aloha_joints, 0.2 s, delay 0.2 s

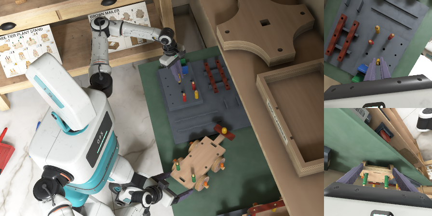R joints 87 41 -110 123 -132 32 -142, 420 22 61, 31 65 -70, -91 42 0, 110. L joints 76 116 -83 112 -81 73 -30, 273 551 88, 16 -7 -98, -43 -90 0, 15. Torso joints 287. Base. Camera 735 -601 1587, -27 52 -81, 95 30 -12
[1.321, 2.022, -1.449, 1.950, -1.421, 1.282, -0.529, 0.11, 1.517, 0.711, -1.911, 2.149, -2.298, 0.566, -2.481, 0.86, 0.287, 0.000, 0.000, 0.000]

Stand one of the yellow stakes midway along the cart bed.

[1.318, 1.942, -1.227, 2.039, -1.385, 1.463, -0.324, 0.05, 1.515, 0.712, -1.911, 2.149, -2.300, 0.564, -2.481, 0.78, 0.287, 0.000, 0.000, 0.000]
